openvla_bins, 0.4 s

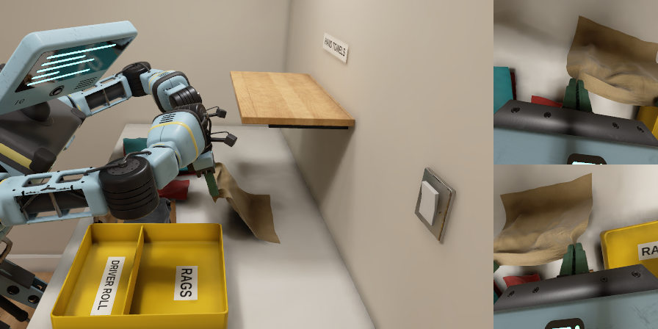R -87 69 1186, 25 87 42, 11 41 -91, 2. L -106 -3 1353, 33 85 42, 11 41 -91, 2. Base. Camera 661, 5 -92 -40

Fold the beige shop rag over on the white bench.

107 87 108 127 123 135 2 106 86 108 127 124 133 1 128 128 128
